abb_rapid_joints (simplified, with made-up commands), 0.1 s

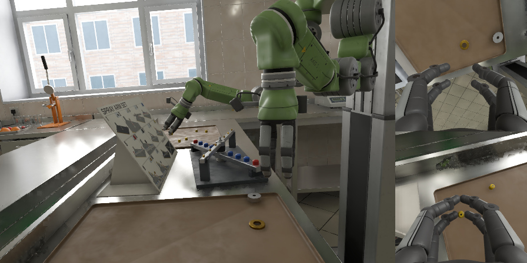R joints 0 13 37 59 146 86 -101, 720 -241 86, 59 -16 -79, -26 -97 0, 0, tips 18 -8 146, 18 5 146, -18 13 147, -18 -14 147. L joints 46 -2 81 36 115 154 136, 400 528 148, 0 0 -100, -37 -93 0, 41, tips 19 28 146, 18 -29 146, -18 -29 146, -18 29 146. Torso joints 731. Base. Camera 537 1016 327, 3 -98 -20, -100 -2 -7
T_ROB_R: MoveAbsJ [0.5,13.0,36.8,58.9,145.8,85.8,-100.5], v10, fine, tool0;
T_ROB_R: g_MoveTo 0.0;
T_ROB_R: Set_thumb [18.4,-7.9,146.1];
T_ROB_R: Set_index [18.4,5.3,146.1];
T_ROB_R: Set_middle [-18.4,13.1,147.0];
T_ROB_R: Set_ring [-18.4,-13.8,147.0];
T_ROB_L: MoveAbsJ [46.2,-1.8,80.7,36.4,114.5,154.5,136.2], v10, fine, tool0;
T_ROB_L: g_MoveTo 41.3;
T_ROB_L: Set_thumb [18.7,28.3,146.2];
T_ROB_L: Set_index [18.4,-28.9,146.3];
T_ROB_L: Set_middle [-18.4,-28.9,146.0];
T_ROB_L: Set_ring [-18.4,28.6,146.3];
Set_torso [731.2];
Set_base [0.0,0.0,0.0];

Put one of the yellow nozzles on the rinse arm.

T_ROB_R: MoveAbsJ [-3.9,8.3,41.6,63.0,143.1,91.5,-102.5], v300, fine, tool0;
T_ROB_R: Set_thumb [18.4,-5.7,145.5];
T_ROB_R: Set_index [18.4,1.5,144.6];
T_ROB_R: Set_middle [-18.4,6.6,145.0];
T_ROB_R: Set_ring [-18.4,-7.2,144.8];
T_ROB_L: MoveAbsJ [46.1,-1.8,79.5,37.5,114.7,154.3,136.4], v50, fine, tool0;
T_ROB_L: Set_thumb [18.7,28.8,146.2];
T_ROB_L: Set_index [18.4,-29.0,146.2];
T_ROB_L: Set_middle [-18.4,-29.1,146.0];
T_ROB_L: Set_ring [-18.4,28.3,146.2];
Set_torso [734.9];
Set_base [0.0,0.2,0.0];
